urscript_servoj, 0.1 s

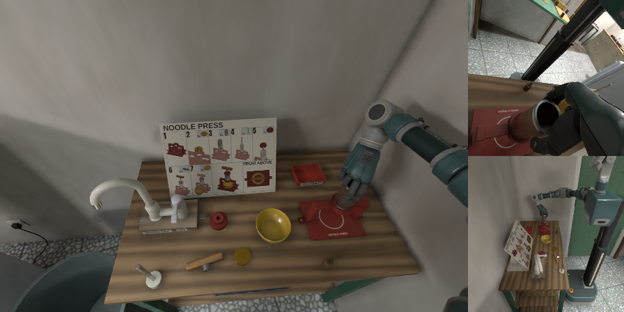R joints 62 60 -67 68 103 -111 -136, 456 -390 1003, 1 1 -100, -82 57 0, 59, tips 15 9 125, 24 84 126, 6 82 125, -10 40 66, -22 40 59. Torso joints 824. Base. Camera 133 -12 1543, 66 -5 -75, -7 -100 0
servoj([1.0786, 1.0438, -1.1694, 1.1901, 1.7995, -1.9291, -2.3804])
rq_move(98)
set_thumb([0.015, 0.009, 0.125])
set_index([0.024, 0.084, 0.126])
set_middle([0.006, 0.082, 0.125])
set_ring([-0.010, 0.040, 0.066])
set_little([-0.022, 0.040, 0.059])
set_torso([0.824])
set_base([0.000, 0.000, 0.0000])

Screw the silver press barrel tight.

servoj([1.0827, 1.0366, -1.1791, 1.2115, 1.7562, -1.9560, -2.4325])
rq_move(119)
set_thumb([0.015, 0.013, 0.125])
set_index([0.024, 0.079, 0.126])
set_middle([0.006, 0.077, 0.125])
set_little([-0.021, 0.040, 0.059])
